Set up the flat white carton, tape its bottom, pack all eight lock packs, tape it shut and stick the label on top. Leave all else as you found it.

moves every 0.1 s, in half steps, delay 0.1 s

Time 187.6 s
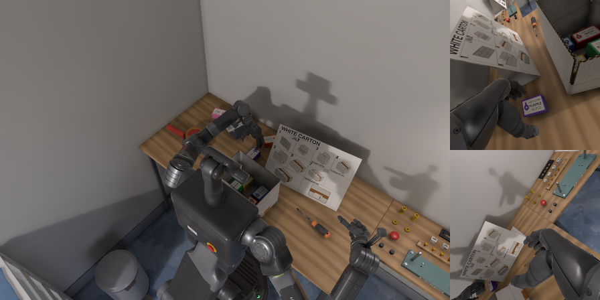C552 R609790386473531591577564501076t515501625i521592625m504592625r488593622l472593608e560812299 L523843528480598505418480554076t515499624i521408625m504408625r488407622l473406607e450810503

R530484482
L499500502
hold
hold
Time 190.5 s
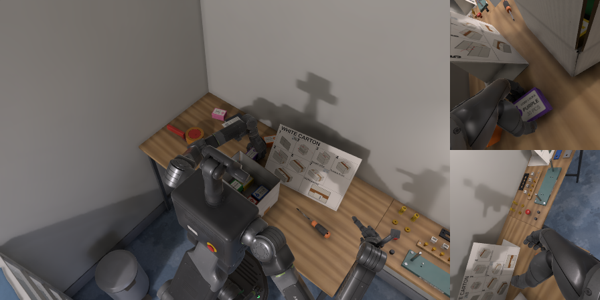C552 R616788382485536592572567485076t515501625i521592625m504592625r488593622l472593608e565805297 L526864528481597517428474564053t516488624i521420625m504420625r488422622l473423609e455815499

Li500511499m500507499l500502500
Lr500503500
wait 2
L501444496
L503388485
L509344467
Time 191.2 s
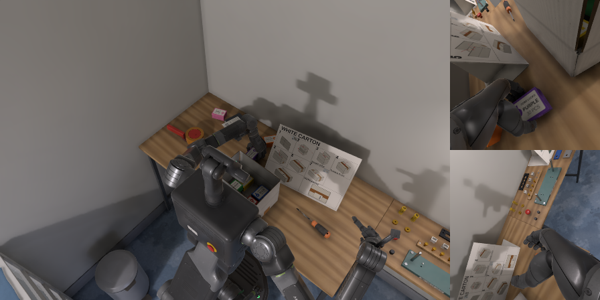C552 R616788382485536592572567485076t515501625i521592625m504592625r488593622l472593608e565805297 L527858528481597517428474564052t516487624i521421625m504421625r487422622l473424609e455813501

L511342447
L512340428e509442529
L512342411e503414541
L508352393499502502500e495394545
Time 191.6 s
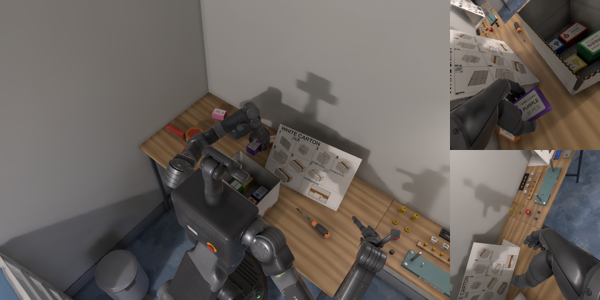C552 R616788382485536592572567485076t515501625i521592625m504592625r488593622l472593608e565805297 L529828517481597518428474564052t516487624i521421625m504421625r487422622l473424609e456802506

L502364376497502500500t499482498e500396537
L494388358497502500500e512422521
L485416342497502500500e519438511
L474458327497504500500e522466504
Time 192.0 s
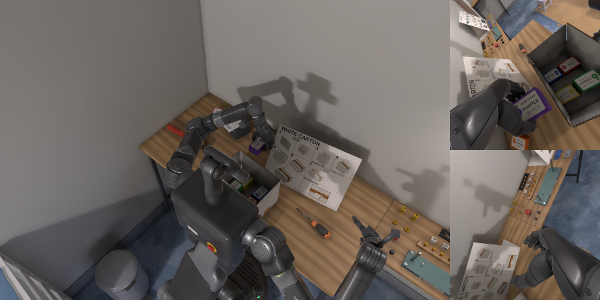C552 R616788382485536592572567485076t515501625i521592625m504592625r488593622l472593608e565805297 L530805496481596519428474565052t515488624i521421625m504421625r487422622l473424609e456788511

L463500326e525494496
L451546335497504500500
L446568356497504500500
L459556406
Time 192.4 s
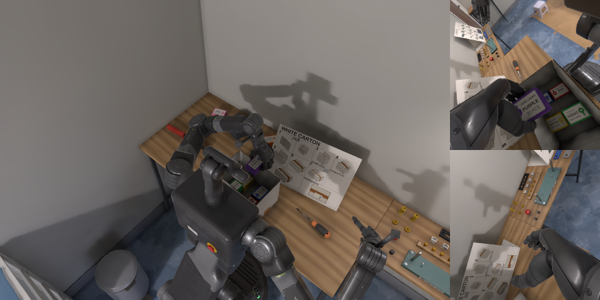C552 R616788382485536592572567485076t515501625i521592625m504592625r488593622l472593608e565805297 L522805460481596519430473567052t515488624i521421625m504421625r487422622l473424609e462788510

L480526459
hold
hold
hold
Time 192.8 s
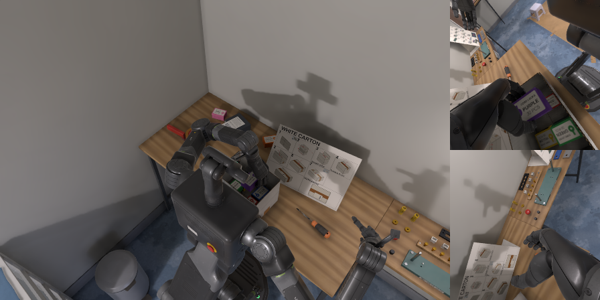C552 R616788382485536592572567485076t515501625i521592625m504592625r488593622l472593608e565805297 L519811451481596519431474567052t515488624i521421625m504421625r487422622l473424609e462790509

L499498502
L499506502
L496544502
L494588501500502500500
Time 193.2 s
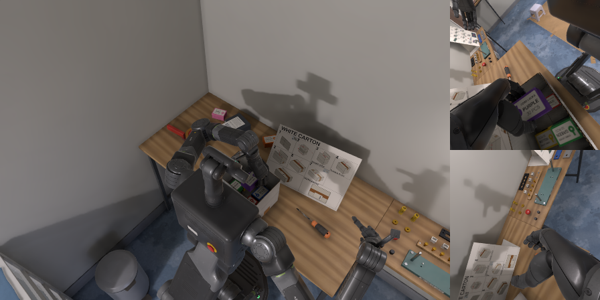C552 R616788382485536592572567485076t515501625i521592625m504592625r488593622l472593608e565805297 L519812451481597518431474567052t515488624i521421625m504421625r487422622l473424609e461792509

L493610500
L491610499
L491596496
L487586493
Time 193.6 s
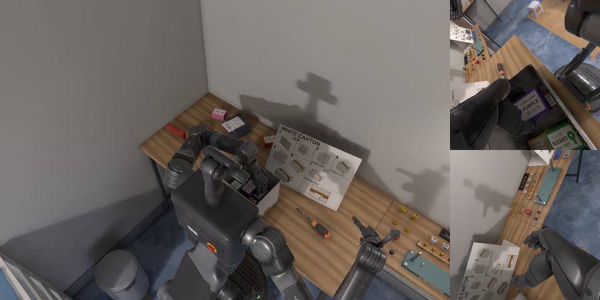C552 R616788382485536592572567485076t515501625i521592625m504592625r488593622l472593608e565805297 L518832451481596518432474568052t515488624i521421625m504421625r487422622l473424609e454803506

L490576493
L492570494
L494560498
L496550499
